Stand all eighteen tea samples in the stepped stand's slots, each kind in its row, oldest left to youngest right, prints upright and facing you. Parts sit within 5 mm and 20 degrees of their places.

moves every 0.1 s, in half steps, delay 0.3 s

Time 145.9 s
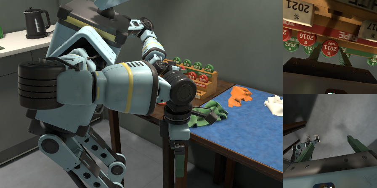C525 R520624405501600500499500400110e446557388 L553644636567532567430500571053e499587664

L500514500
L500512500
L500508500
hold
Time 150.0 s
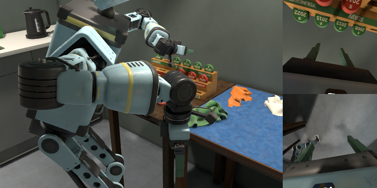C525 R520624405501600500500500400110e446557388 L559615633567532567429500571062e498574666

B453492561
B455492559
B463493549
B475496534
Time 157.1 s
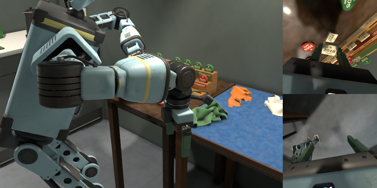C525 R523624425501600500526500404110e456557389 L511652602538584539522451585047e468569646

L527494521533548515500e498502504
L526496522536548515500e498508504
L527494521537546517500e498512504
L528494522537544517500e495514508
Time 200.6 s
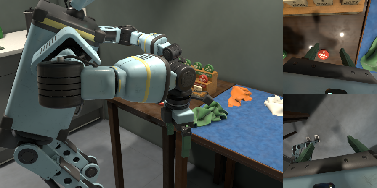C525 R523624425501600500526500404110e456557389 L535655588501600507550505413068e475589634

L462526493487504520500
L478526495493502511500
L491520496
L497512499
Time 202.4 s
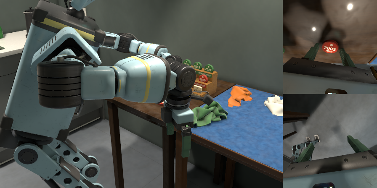C525 R523624425501600500526500404110e456557389 L520669584471595487541500409068e473600633

L500500500500500500474
hold
hold
hold
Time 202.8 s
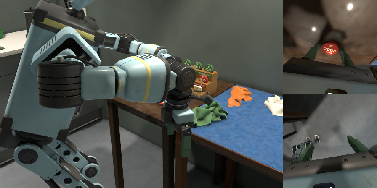C525 R523624425501600500526500404110e456557389 L520670584471595487541500409068e472600633

hold
hold
L500482500
L502464506501500497500
L503450527505498492500
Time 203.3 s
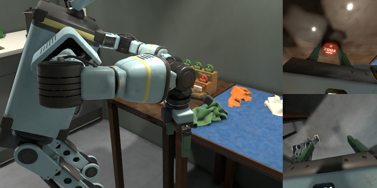C525 R523624425501600500526500404110e456557389 L520670584471595487541500409053e472601633

L503444553512496485500e479458549
L505444579520494471500e464450566
L506454596529492460500e447454574
L507464597534490452500e443462567
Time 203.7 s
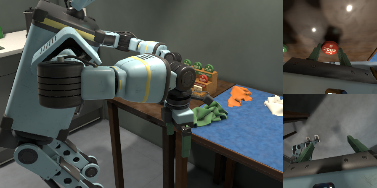C525 R523624425501600500526500404110e456557389 L520665585473595488541500409053e471597636

L507470590535490451500
L509470585537488450500
L509474585537488450500
L509474585536488449500
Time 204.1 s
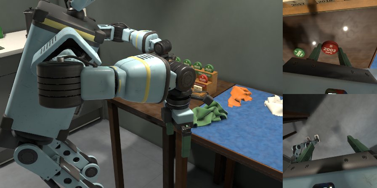C525 R523624425501600500526500404110e456557389 L522654606502600507548505412053e462588651

L508474583538490448500
L506474584539490449500
L505472587537488450500
L503472595534488450500
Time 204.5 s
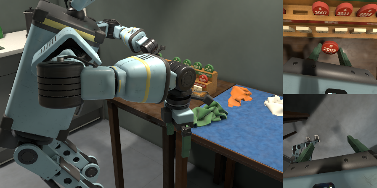C525 R523624425501600500526500404110e456557389 L524648624536587534558507419053e451585660

L503476602535490451500e457510518
L503486595529492463500
L504498581519494474500
L504512554512498485500
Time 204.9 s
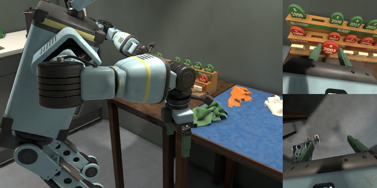C525 R523624425501600500526500404110e456557389 L525642643560556557567504426053e441588665

L504518533506500494500
L505516516
L502510506
L500506500502500499500
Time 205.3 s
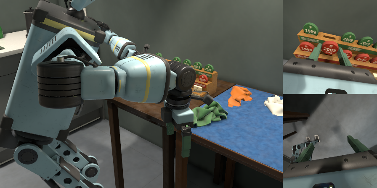C525 R523624425501600500526500404110e456557389 L526641660567533567571501429053e435590667

hold
hold
hold
hold
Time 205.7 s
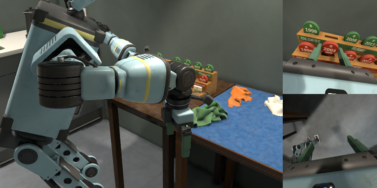C525 R523624425501600500526500404110e456557389 L527644662567532567570500429053e434591667

hold
L501504502
L503510501499498498500
L502512499
L500512500
L500514500
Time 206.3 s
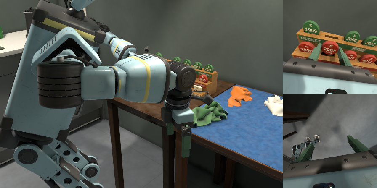C525 R523624425501600500526500404110e456557389 L527645662567532567571500429053e435591667

L500514500
L500514500
L500512500
L500508500
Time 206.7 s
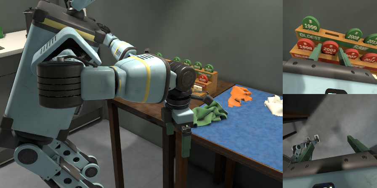C525 R523624425501600500526500404110e456557389 L527647662567531567571500430053e436593666

hold
hold
hold
L500500500500500500510
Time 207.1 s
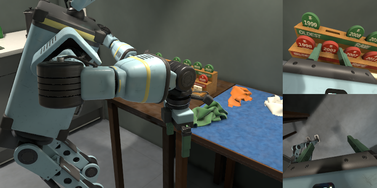C525 R523624425501600500526500404110e456557389 L527649662567531567571500430053e436594666

L500500500500500500509
hold
hold
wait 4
L492488491
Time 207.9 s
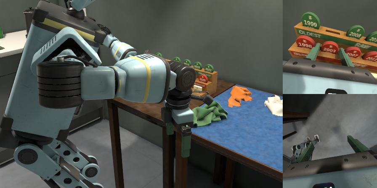C525 R523624425501600500526500404110e456557389 L527650662567532567571500430062e436594666

L481478481498500501500
L465474468489496505500
L453478459476490511506e485478510
L447490453463484516500e488474510
L447504453451480519500
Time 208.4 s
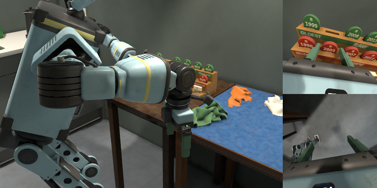C525 R523624425501600500526500404110e456557389 L525647660567532567571500430062e435593666

L448514455446478523500
L452516457444478524500
L454516461444478524500
L456516461444478524500
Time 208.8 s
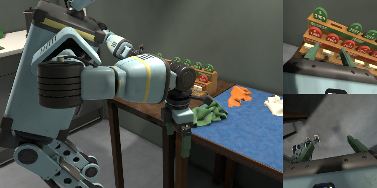C525 R523624425501600500526500404110e456557389 L514645651555555562578491439068e432589668

L458516460444478524500
L457516459444476524500
L457516459444476524500
L458518456443478522500
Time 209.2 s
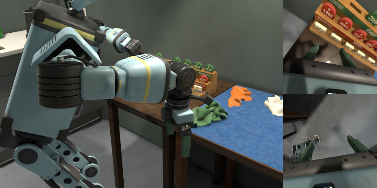C525 R523624425501600500526500404110e456557389 L504648642534585541589485457068e428586670

L457522454443478522500
L454524453446478523500
L457528459455482519500
L466532465465486515500e482504502
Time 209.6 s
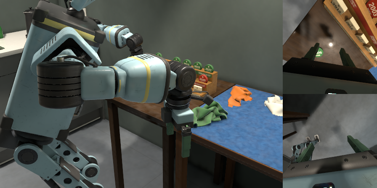C525 R523624425501600500526500404110e456557389 L494652633513599507597488479068e422585671

L477532475478490509500
L486530485489496505500
L491524494495498503500
L497514499
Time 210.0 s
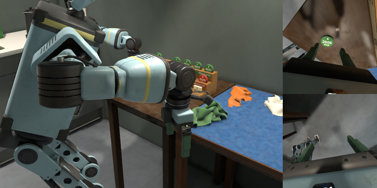C525 R523624425501600500526500404110e456557389 L485657624500597474600499495068e417587672

hold
hold
hold
hold
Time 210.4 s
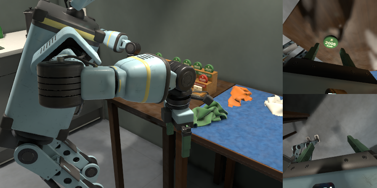C525 R523624425501600500526500404110e456557389 L483662622498595469600501498068e417588672

hold
L501514497499500498500
L501528494
L500532496
L500526500
L500518500
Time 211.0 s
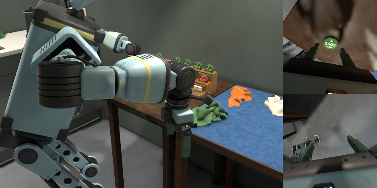C525 R523624425501600500526500404110e456557389 L483664622499595468600501498068e417589672

L500512500
L500506500
hold
hold
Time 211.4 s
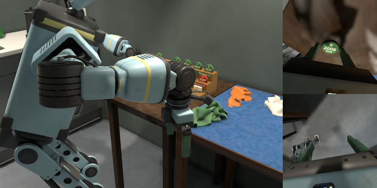C525 R523624425501600500526500404110e456557389 L483669622499595468600501498068e418591671

L500500500500500500474
hold
hold
hold
hold
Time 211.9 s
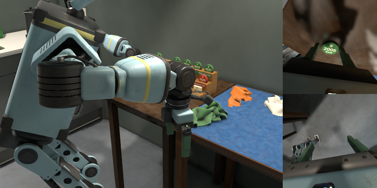C525 R523624425501600500526500404110e456557389 L483670622499595468600501498064e418591671

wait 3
L500486500
L504468502502502499500
L516450514508504497500
L527440528515506493500
